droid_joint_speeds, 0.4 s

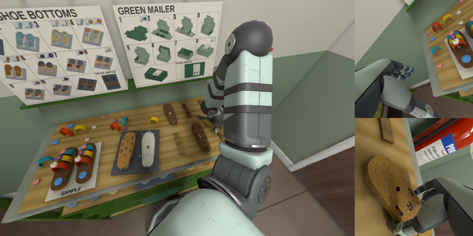R joints 148 28 -25 137 42 17 47, 251 -497 906, -18 -4 -98, 14 -99 1, 44, tips 12 0 105, 12 76 105, 6 36 62, -8 34 55. L joints 157 -10 -54 118 -50 -13 -13, 448 356 1106, 0 0 -100, -100 0 0, 81, tips 13 10 103, 18 -89 104, 3 -89 105, -11 -90 102. Torso joints 724. Base. Head -41 49. Camera 112 -52 1454, 49 -43 -76, -66 -75 0

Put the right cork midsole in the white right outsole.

[0.03, -0.01, -0.01, 0.01, 0.00, -0.02, -0.01, 0.69, 0.002, 0.042, 0.000, 0.004, -0.043, -0.003, 0.000, 0.000, -0.008, 0.000, 0.000, -0.003, 0.00, 0.00, 0.00, 0.00, 0.00, 0.00, 0.00, 0.00, 0.000, 0.000, 0.000, 0.000, 0.000, 0.000, 0.000, 0.000, 0.000, 0.000, 0.000, 0.000, 0.000, 0.000, 0.000, 0.000, 0.00, 0.00]
